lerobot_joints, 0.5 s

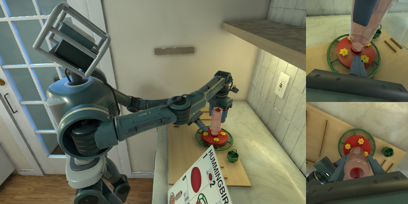R joints 92 2 -84 31 85 -95 -167, 632 -95 164, 0 0 -100, 27 -96 0, 63. L joints 44 8 -41 75 -125 54 -26, 602 -55 59, 42 -70 -58, -86 -51 0, 0. Torso joints 472. Base. Camera 134 -697 687, 23 83 -50, 95 -30 -6
{"right_j1.pos": 92.1, "right_j2.pos": 2.2, "right_j3.pos": -83.6, "right_j4.pos": 31.1, "right_j5.pos": 85.3, "right_j6.pos": -95.1, "right_j7.pos": -166.7, "right_grip.pos": 58, "left_j1.pos": 43.6, "left_j2.pos": 8.2, "left_j3.pos": -40.7, "left_j4.pos": 74.9, "left_j5.pos": -125.0, "left_j6.pos": 54.1, "left_j7.pos": -26.3, "left_grip.pos": 0, "t1.pos": 472.2, "forward.pos": 0.0, "left.pos": 0.0, "turn_left.pos": 0.0}

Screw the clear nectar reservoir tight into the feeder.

{"right_j1.pos": 92.1, "right_j2.pos": 1.5, "right_j3.pos": -85.0, "right_j4.pos": 29.5, "right_j5.pos": 86.4, "right_j6.pos": -94.4, "right_j7.pos": -144.3, "right_grip.pos": 46, "left_j1.pos": 43.4, "left_j2.pos": 8.0, "left_j3.pos": -41.0, "left_j4.pos": 73.7, "left_j5.pos": -125.0, "left_j6.pos": 53.8, "left_j7.pos": -26.9, "left_grip.pos": 0, "t1.pos": 476.1, "forward.pos": 0.1, "left.pos": 0.0, "turn_left.pos": 0.0}
